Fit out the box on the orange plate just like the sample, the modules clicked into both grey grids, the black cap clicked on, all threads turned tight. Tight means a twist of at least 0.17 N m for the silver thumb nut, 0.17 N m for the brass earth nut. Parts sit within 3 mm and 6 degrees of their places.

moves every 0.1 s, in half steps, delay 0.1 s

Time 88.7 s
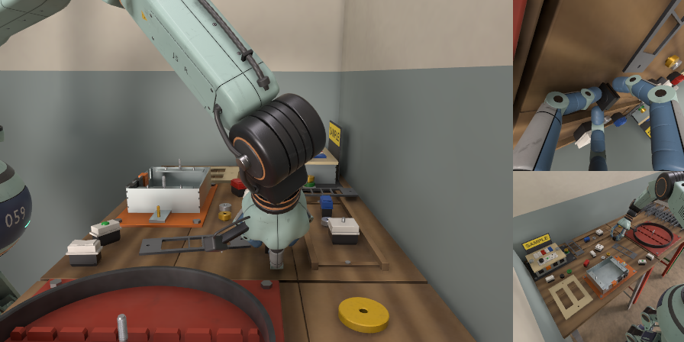C514 R507566388503577564495436577028t500496644i527515646m473514646e445464381

hold
hold
R501494494
R500486488496500500500
R499472490480502503500
R498462495463502504500
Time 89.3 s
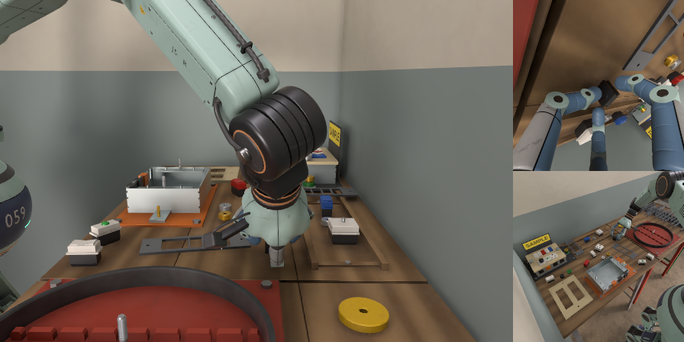C514 R507563386503581559496441581029t500496644i528515647m473516647e444460382

R500462504447504505500
R500470516435506505500
R500480541430506506500
R501488563433504506500
R503494548458502501500
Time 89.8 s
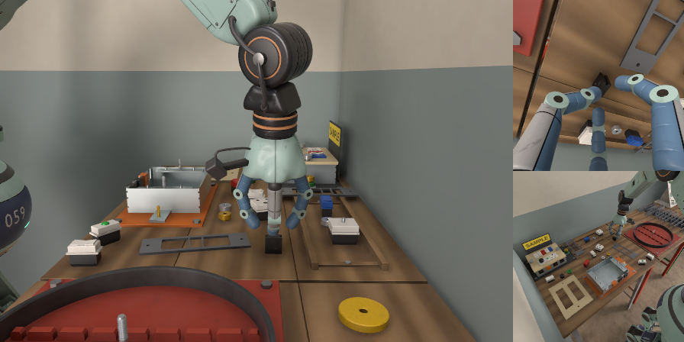C514 R507557392500600507502493600029t500496644i528515647m472516647e441440405

R504498518
hold
hold
Rt500489502i491495500m509495500
Rt500475502i486492500m514492500
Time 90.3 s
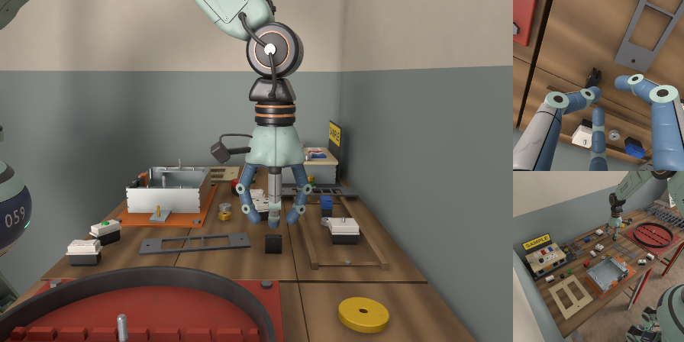C514 R507556394500600500503500600029t500493645i526515647m474515647e441439408

Rt500475502
hold
hold
hold
hold
hold
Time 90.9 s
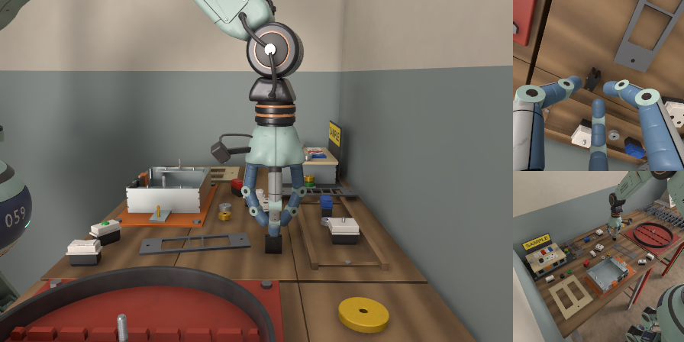C514 R507557394500600500503500600026t500468647i514508647m486508647e441439408

hold
R500516500
R498530499
R498530499
R498520499
R500510500
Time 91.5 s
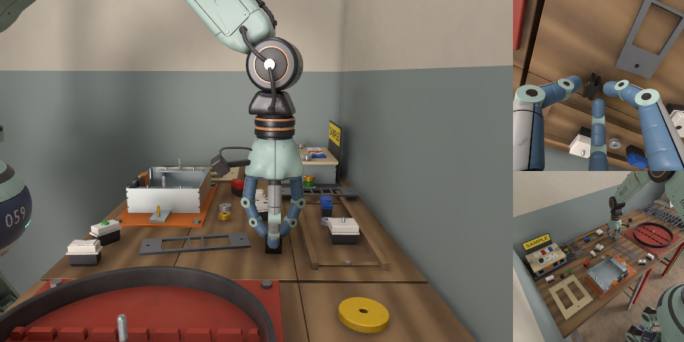C514 R507562394500600500503500600026t500468647i514508647m486508647e443442407

hold
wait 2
Rt500503501i497499500m503498500
hold
Rt500504501i497498500m503498500
Rt500504501i497498500m503498500
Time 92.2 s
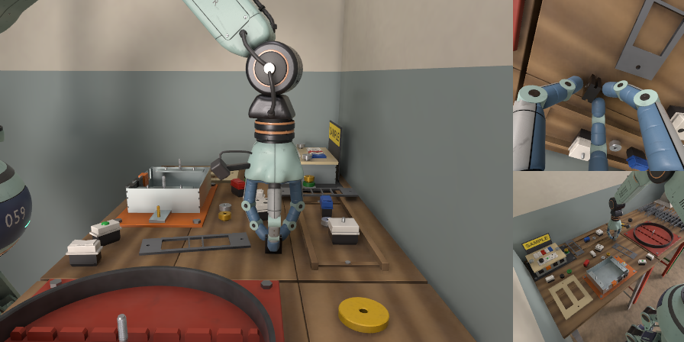C514 R507562394500600500503500600021t500471648i512507647m489507647e443442407

Rt500505501i497498500m503498500
Rt500506500i497498500m503498500
Rt500507499i497499500
Rt500508499
Rt500508498i497498499m503498499
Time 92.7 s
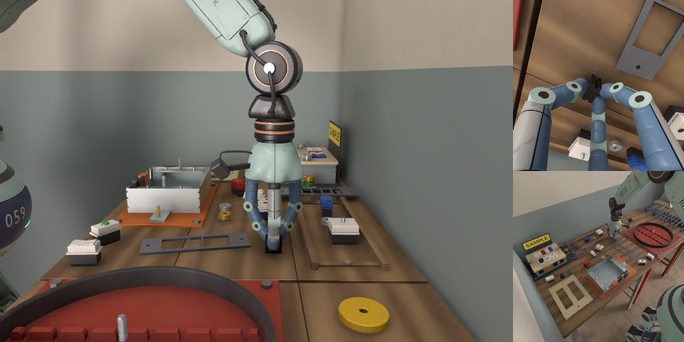C514 R507562394500600500503500600012t500478649i508505647m492505647e443442407

Rt500509497i497497498m504497498
Rt500511496i497494498m505495497
Rt500512495i496493497m505494497
R499496502499502502500t500513494i496491496m505493496
R495474504499508502500m504492496
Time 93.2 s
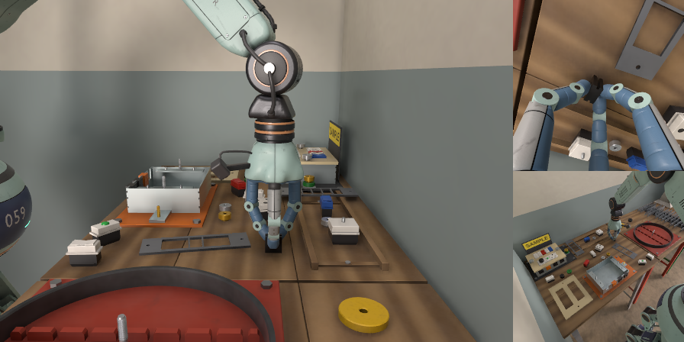C514 R507562394500600500503500600010t500480648i507506647m493506647e443442407

R491450511500514500500
R472440533500526500500
R451446555500538500500
R440458570500544500500
R434470576500544500500
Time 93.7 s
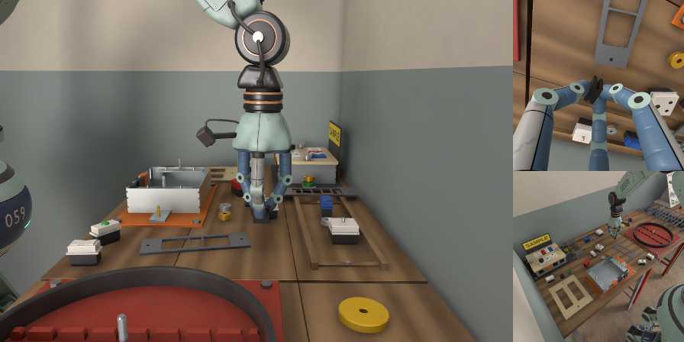C514 R499550402500600500526500597009t500480648i507505647m493505647e433428413

R430480580502544501500
R430486580501544503500
R430490580501544503500
R431492578502544501500
R432494579502546501500
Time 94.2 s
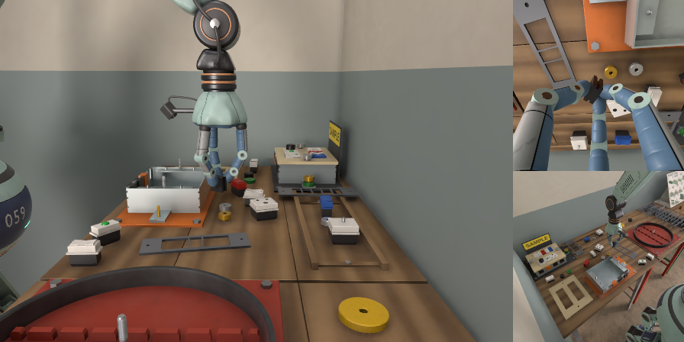C514 R480545424500600500563500578009t500480648i507505647m493505647e421417423

R431496581502546501500
R430498580502544501500
R430498580499544502500
R430500580501546503500
R430500580502546501500
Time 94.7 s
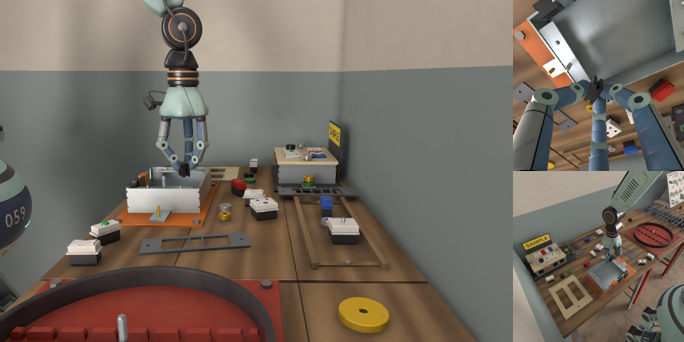C514 R461545446500600499589500545009t500481648i507505647m493505647e412411432

R432500579502544501500
R433500577502542501500
R440500570502538501500
R449502558502534501500
R466510540502524501500
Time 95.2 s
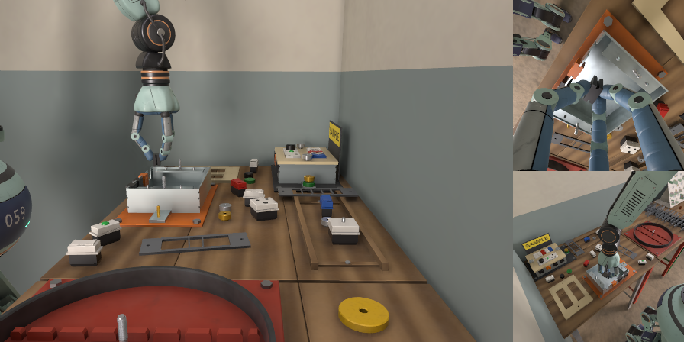C514 R443545466500600500600500508009t500481648i507505647m493505647e405409440

R480516523502514501500
R491512511
R498506503500502500500
hold
R500500500
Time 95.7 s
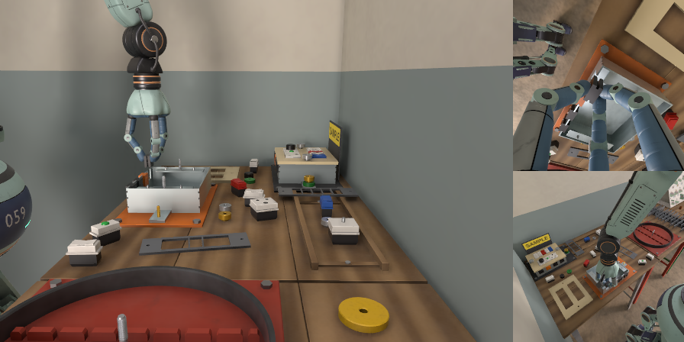C514 R440547471500600500600500498009t500481648i507505647m493505647e405410442

hold
R497504501
R497508501
R497512501500502500500
R500514500
R500516500
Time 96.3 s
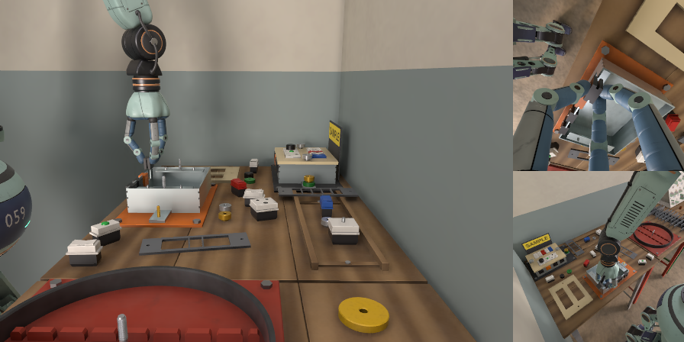C514 R439549471500600500600500498009t500481648i507505647m493505647e407411443

R500516500
R500516500
R500516500
hold
hold
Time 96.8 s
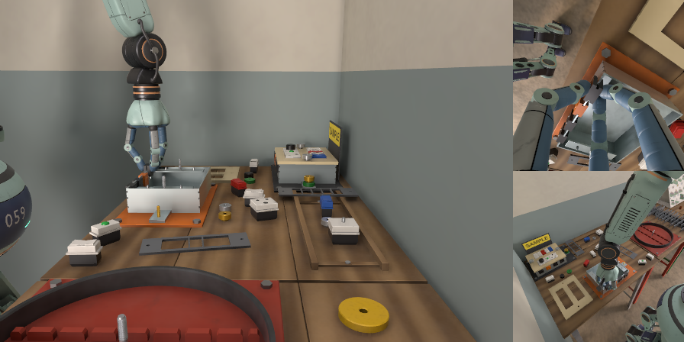C514 R439553471500600500600500497009t500480648i507505647m493505647e409413445

hold
Rt500496499i503502500m497502500
hold
Rt500496499
Rt500496499i504501500m496501500
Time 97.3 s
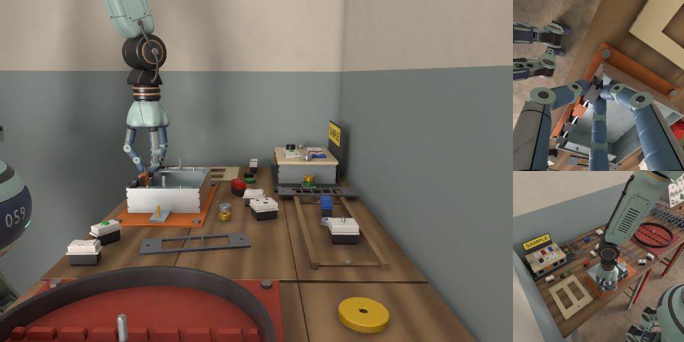C514 R439553471500600500600500497014t500477647i508507646m491507647e410413445

Rt500494500m497501500
Rt500492501i504500500m497501500
Rt500492501i504500500m496502500
Ri504500500
Ri504502500
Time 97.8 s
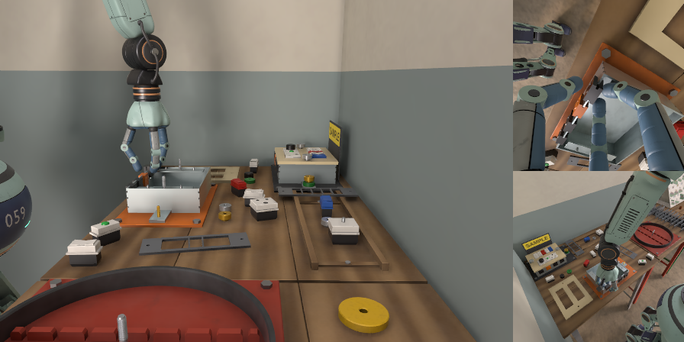C514 R439553471500600500600500497026t500467648i513507646m487509646e410413445

Ri503503501
Ri501502501
Rt500501499i501502501
Rt500501500i501502502
R500496500t500504498i505504493m495502493
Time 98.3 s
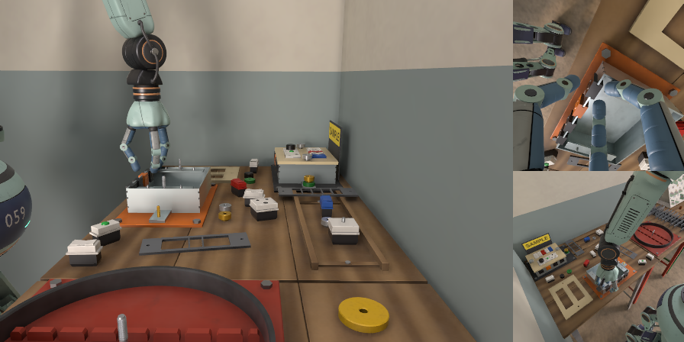C514 R439553471500600500600500497030t500466647i515509646m485510647e409413445

R502468501t500506490i511506481m492504486
R510444499500494500500t500505487i509504485
R546458492500478500500i506502493m494503493
R588486486500460500500i502501501
R612500485499452502500
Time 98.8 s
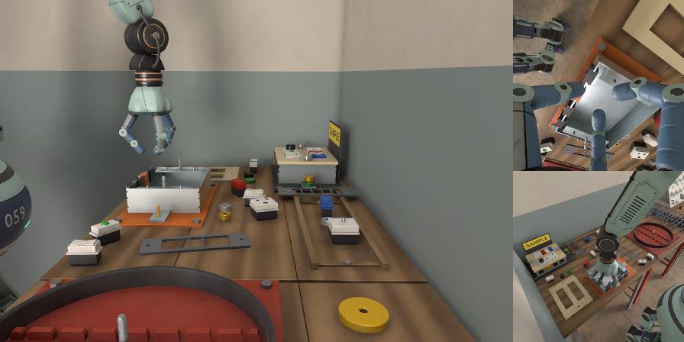C514 R446545470500600501600500509038t500473635i524513631m478513633e408411441

R613502483499450502500
R611502482500448500500t500500498
R612500481501448498500
R609502481499450497500t500501499
R611504482499450497500
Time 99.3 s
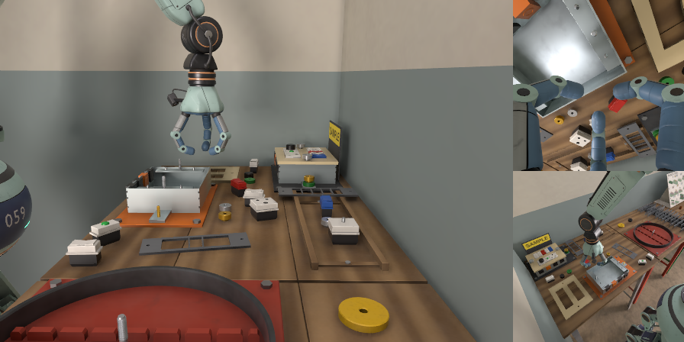C514 R476545465499600501585501553038t500473633i524514632m477514633e423421440

R610506484499450497500
R610506484499450497500
R611508482501448498500
R611512482500448500500
R607518485499450497500
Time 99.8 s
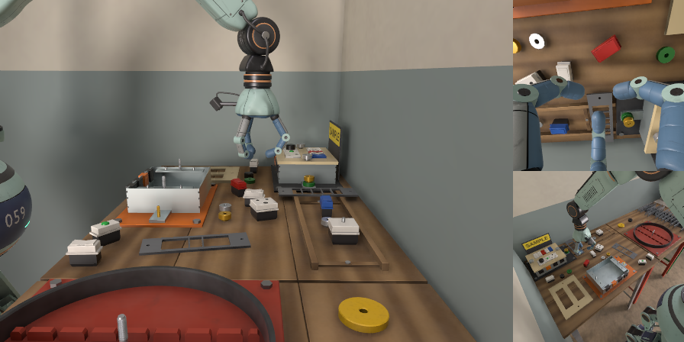C514 R506546460499600500551500586038t500473633i524514632m477514633e439438439

R606524484499452497500
R600532485501452498500
R587542487501456498500
R559552492499466497500
R532556495499476497500
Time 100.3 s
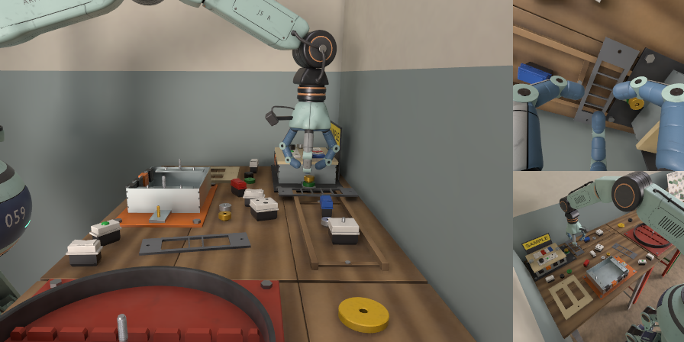C514 R532555456499600500510500599038t500473633i524514632m477514633e453467439

R512534500501486498500
R503512499
hold
hold
R501516507
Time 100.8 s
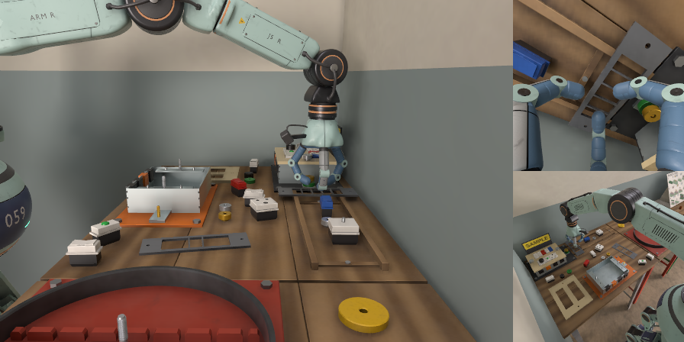C514 R534561456499600500501500600038t500473633i524514632m477514633e454471438

R500532509
R501532507
R502520501
R500512500
R498508499
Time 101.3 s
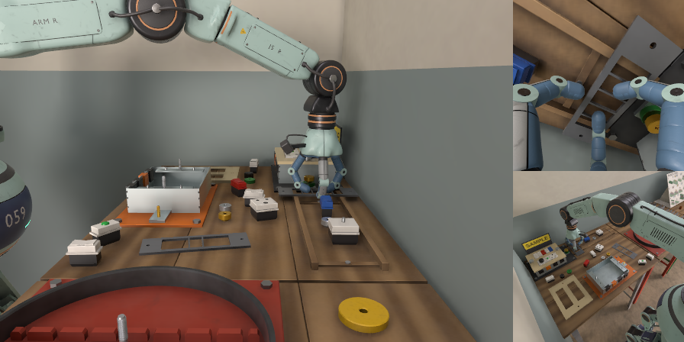C514 R535566457500600500501500600037t500473633i524514632m478513632e455475439

hold
Rm498500502
Rt500506500i495497501m503498502
Rt500512500i490494501m509494502
Rt500511500i490494500m509494501
Rt500504500i499499499m504497500
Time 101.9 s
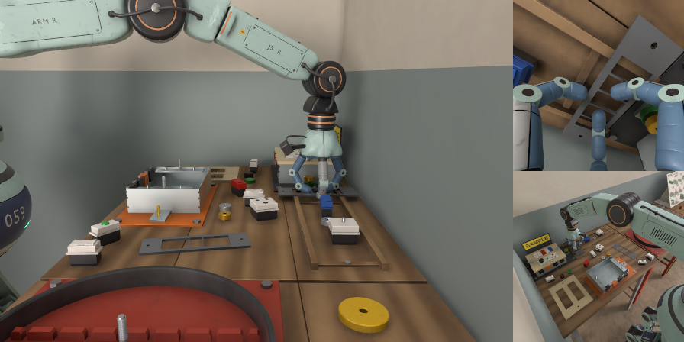C514 R534566457500600501501499600025t500480633i519511634m483510633e454475439

Rt500498497i497498496m501500497
Rt500499497i495497495m503499496
Rm502499497
Ri496498498m502500498
Ri496499499
hold
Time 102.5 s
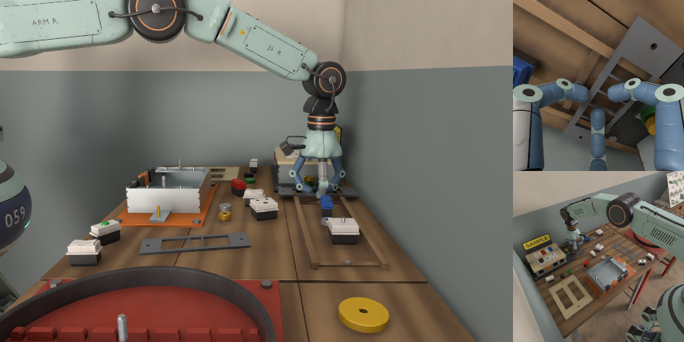C514 R534567457500600500501500600025t500479631i518510632m482509631e455475439

Rm503500499
R498500499
R498484499500502500500
R494464499498508499500i498499499
R471450498498526499500t500499500m503500498
R444450498500544500500
R419458498502554501500m502500499
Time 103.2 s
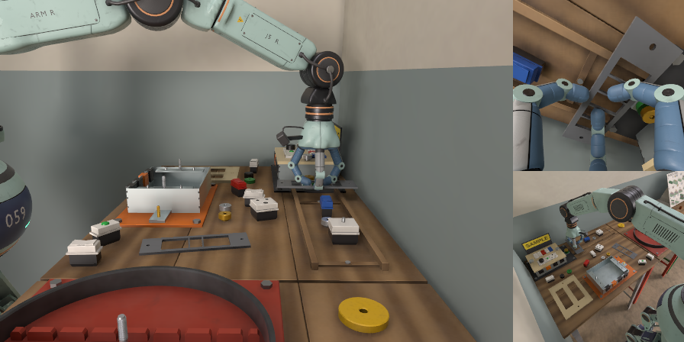C514 R530559457501600500515500599026t500479631i518510632m482510632e450460439

R402472498501558503500t500501500i497499499m503499499
R396480497499562502500i496499498m503499498
R396486497499562502500
R394490497501560503500
R394492497501560503500
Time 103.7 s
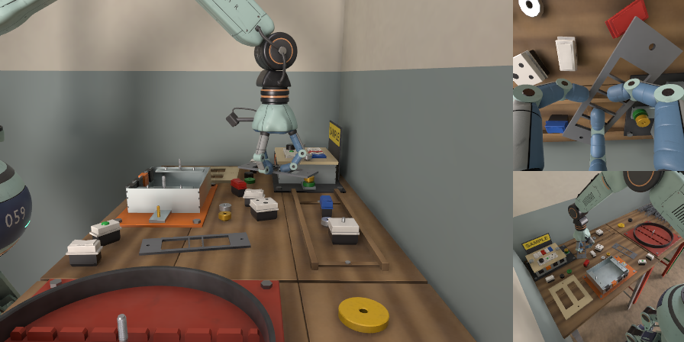C514 R504553456501600500565499576025t500479632i518510632m482509632e437434438

R396494497499562502500
R396496497499562502500t500501499
R396498497501560503500
R401498497501558503500
R411498498499552502500
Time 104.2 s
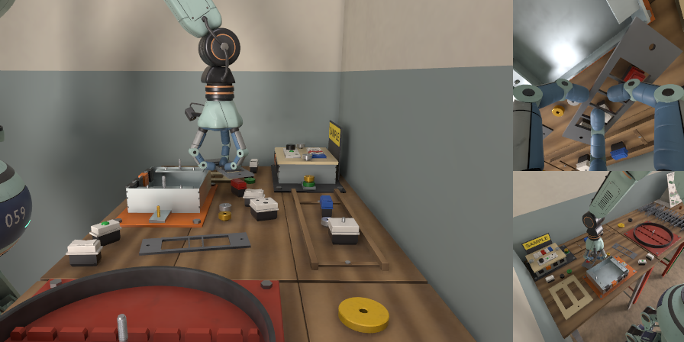C514 R476552455500600501596500529025t500479631i518510632m482509632e423420437

R426500497500544500500
R448510498502532501500
R469516498501518503500
R487512499499508502500t500499501i498499499m502500499
hold
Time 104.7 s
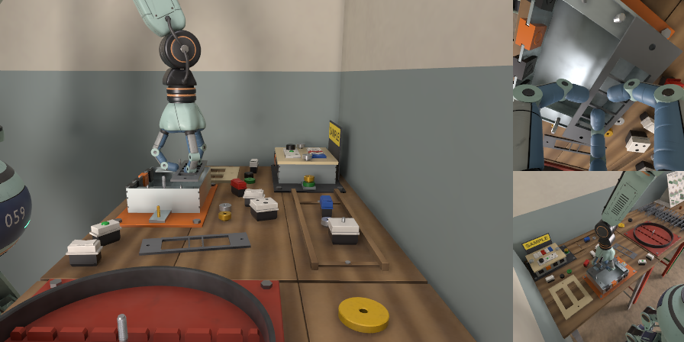C514 R461554455500600501600500498025t500479631i518510632m482509632e419417437

hold
hold
R497506501500502500500i498500499
R495512502
R497512501
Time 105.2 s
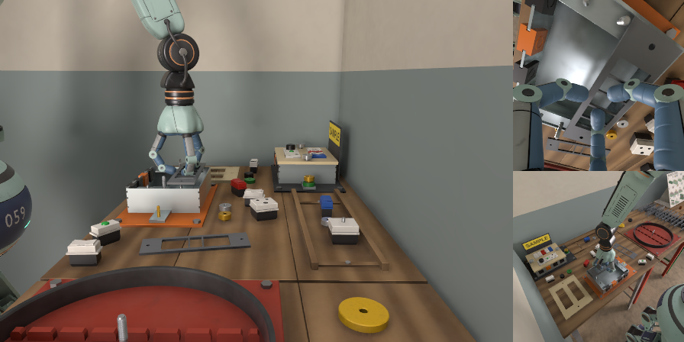C514 R460555455500600500600500497026t500478632i518510632m482510632e420418438

R500510500
R500508500
R500508500
hold
hold
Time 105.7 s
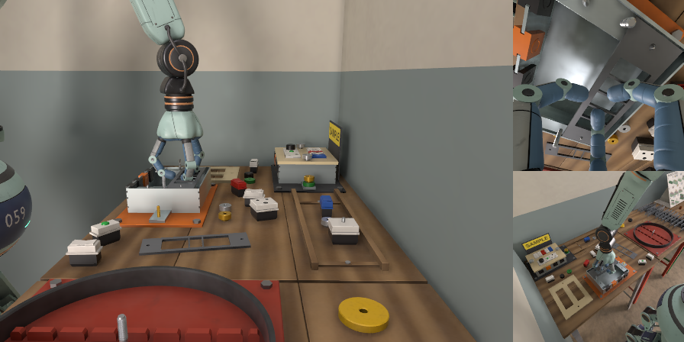C514 R460557455500600500600500497026t500478632i518510632m482509632e421419438

hold
Ri499500500m501500500
Rt500498500i502501500m499502500
Rt500496501i504503501m496503501
Rt500495501i505503501m495504501
Ri505503501
Ri505503501m496503501
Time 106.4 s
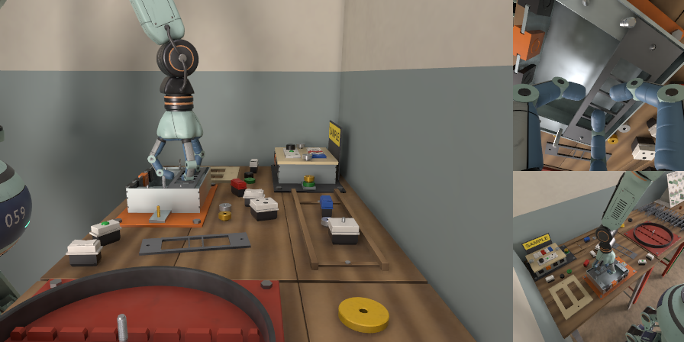C514 R460557455500600500600500497034t500474633i521512632m479512632e421419438

Rm496502501
Rm496502501
Ri503502501
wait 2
R500470500i503501501m497501501
R502444492502506501500
R510456458500528500500i500499500m500499500
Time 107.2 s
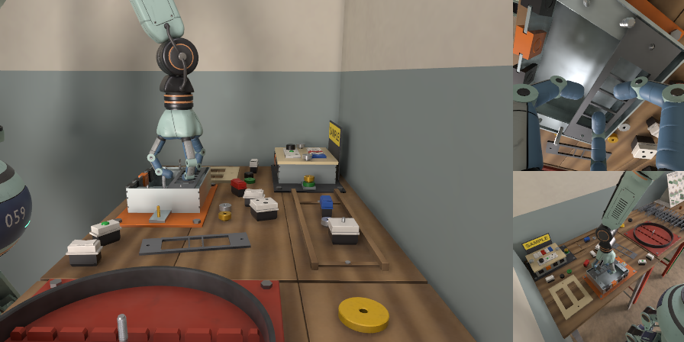C514 R460553455500600500600500497041t500473633i525515633m475514633e417415436

R522486420500554500500i498499500m502499500
R527502403499566502500
R528506397499570502500
R527508398498570499500
R527510398498570499500
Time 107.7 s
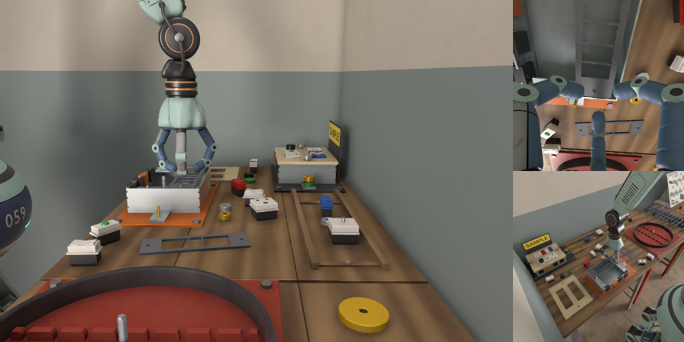C514 R466550432500600501584501446039t500473633i524514633m476514633e419415425

R526516400498568499500
R528522401498568499500
R525530411497566501500
R520538424497560501500
R513550448498548499500
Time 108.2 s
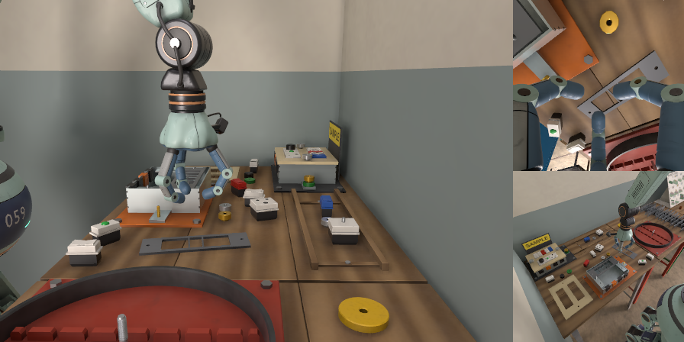C514 R473556406500600501536501407038t500473633i523514633m476514633e427422413

R508552474498532499500
R503532490498516499500
hold
R499500502
hold
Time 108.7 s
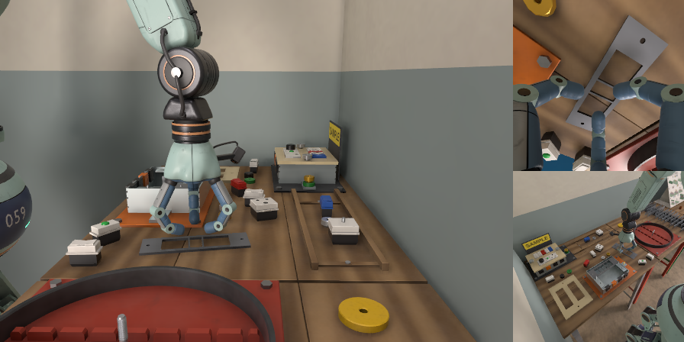C514 R475564400500600500515500401038t500473633i523514633m476514633e431427410

R500504500
R501516503
R502528505
R503530504
R500522500
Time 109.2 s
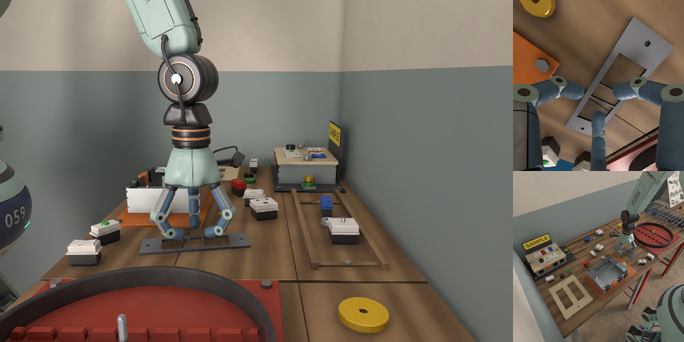C514 R475568401500600500516500401038t500473633i523514633m477514633e434430410

R500510500
hold
hold
Rt500511500i490494500m510494500
hold
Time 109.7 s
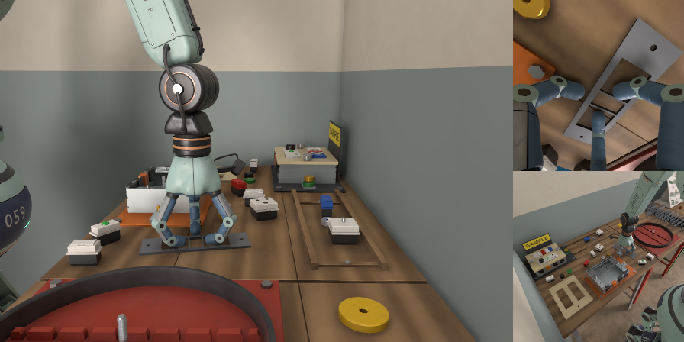C514 R475570401500600500516500401037t500473633i523513632m477513632e435430410

Rt500510500i490494500m510494500
Rt500497499i498499499m502500499
Rt500498497i495498496m505498496
Rt500499497i494498495m506498495
Ri495498497m506498497
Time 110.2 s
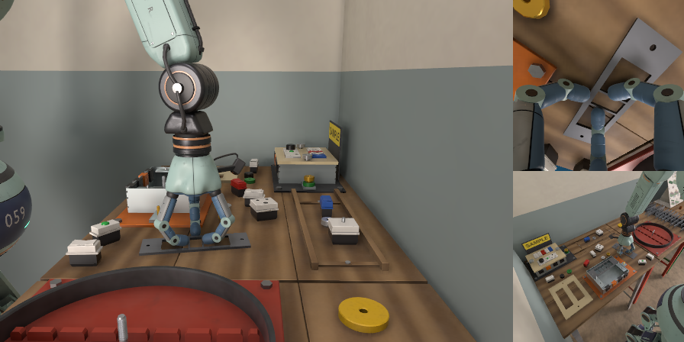C514 R475570401500600500516500401026t500479631i519510633m481510633e435430410

hold
hold
R500484500
R499462502502498501500
R492440509500486500500
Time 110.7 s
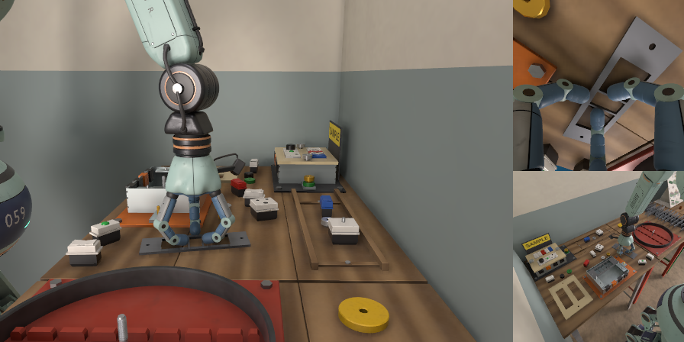C514 R475567401500600500516500401026t500480631i519509632m481509632e433428411

R485432523500470500500
R471440548500454500500
R457452568500444500500
R450466580500442500500
R447476585501440503500
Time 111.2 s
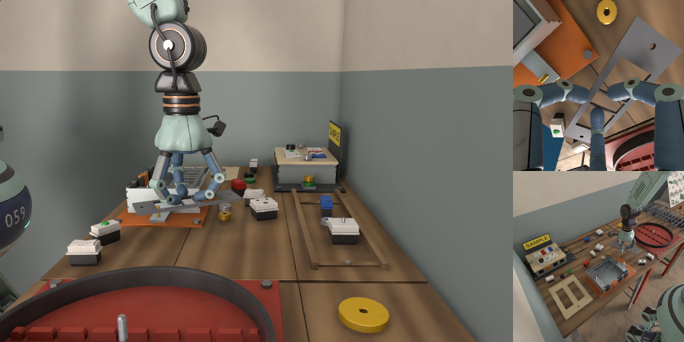C514 R468552413501600500551499414026t500480631i519509632m481509633e419415419

R447484585501440503500
R446488587502440501500
R446490587502440501500
R447494585502440501500
R448496583502442501500
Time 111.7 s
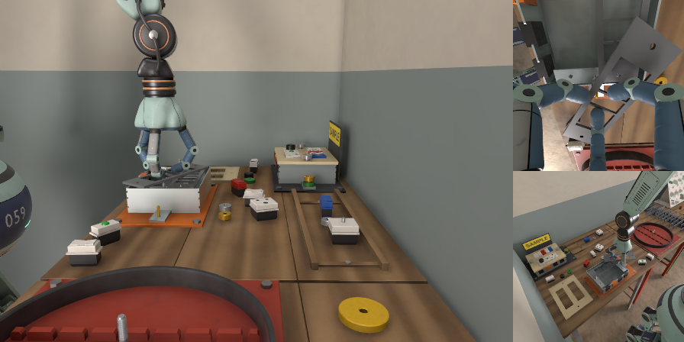C514 R453548436501600500589499455026t500480631i519509632m481509633e410410429

R451498583502444501500
R458504570502452501500
R467510555502462501500
R481524530502478501500
R494534510
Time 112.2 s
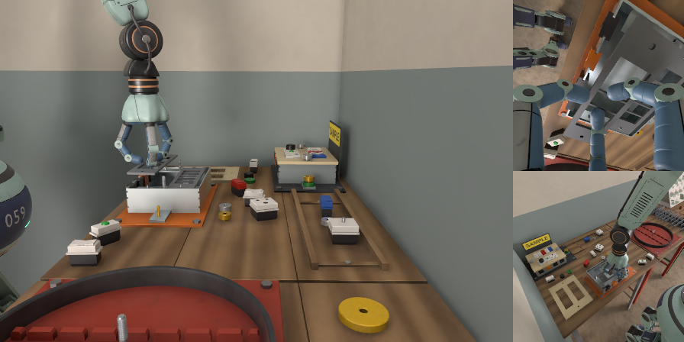C514 R442550455501600500600499497026t500480631i519509632m481509633e408410436

R500526500
hold
hold
hold
R507506499500502500500
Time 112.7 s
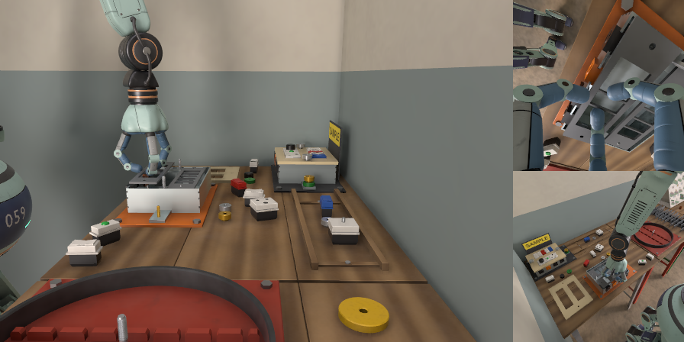C514 R441554455500600501600500498026t500480631i519509632m481509633e411412437

R514510499500504500500
R511510497
R504510497
R500508500
R500506500
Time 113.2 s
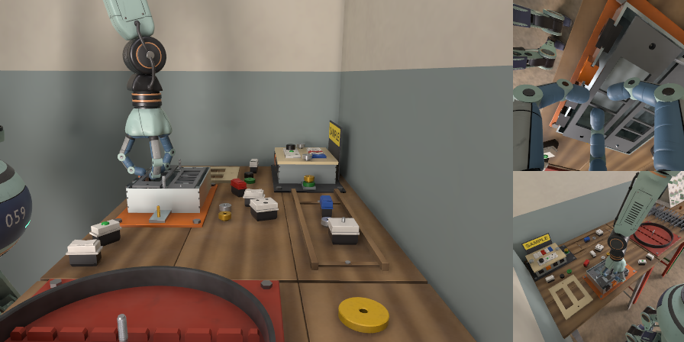C514 R443556455500600501600500496025t500480631i519509632m481509633e414414438

R500504500
hold
Rt500500501
hold
Ri495499498m504499498
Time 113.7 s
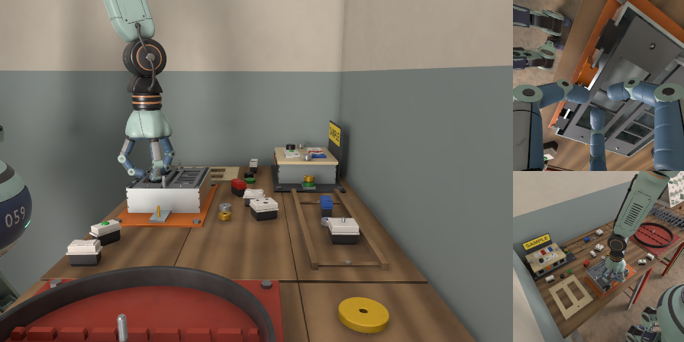C514 R444557455500600501600500496025t500480630i519509633m481509633e414414438

Rt500499500i498500499m501500499
Ri501501500m499501500
Rt500496500i503502500m497502500
Rt500495500i505502500m496502500
Ri504502500
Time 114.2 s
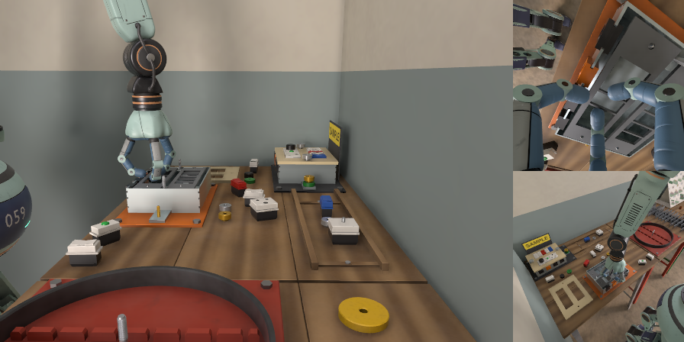C514 R444557455500600501600500496029t500479630i521510633m480510633e414414438

Rm498501500
Rt500497501
hold
Rt500498502
Rt500498502
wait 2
R513486498t500498502
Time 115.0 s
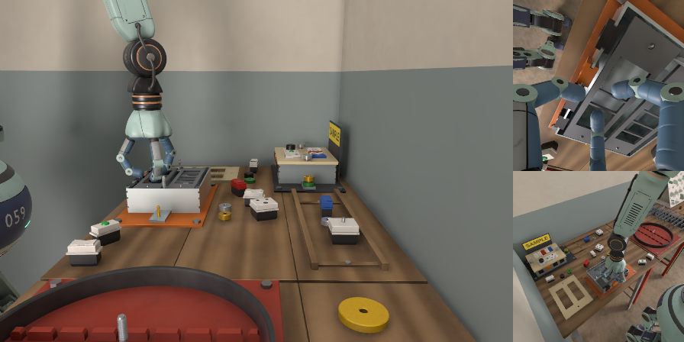C514 R444557455500600501600500496036t500475630i524512633m477512633e414414438

R531470494
R562476491500502500500t500500501i500501500m499501500
R587492487
R603502485500502500500m500502500
R604502483498504499500i499501500m500501500
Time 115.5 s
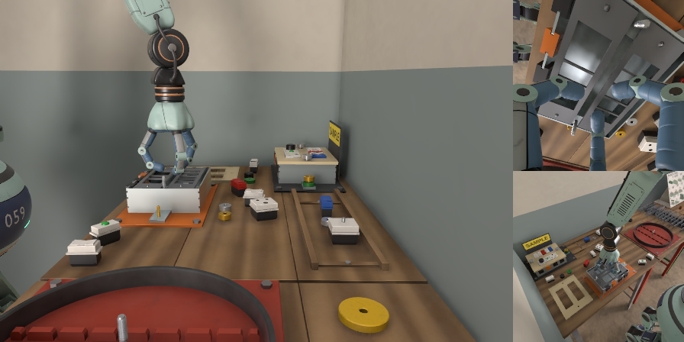C514 R461553452500600501600501495037t500474632i524512633m477513633e418416435

R604500483498504499500t500500501
R604500483
R601502484500502500500
R601502484499504497500
R596502485499504497500
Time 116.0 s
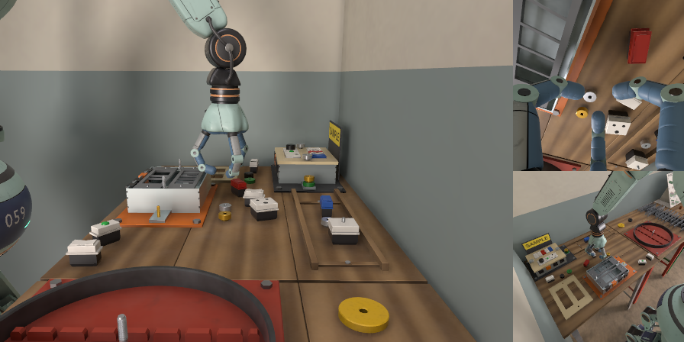C514 R489553447499600500600501492037t500473633i523513633m477513633e431427434

R588504486
R568510490
R548516493
R524512495
hold
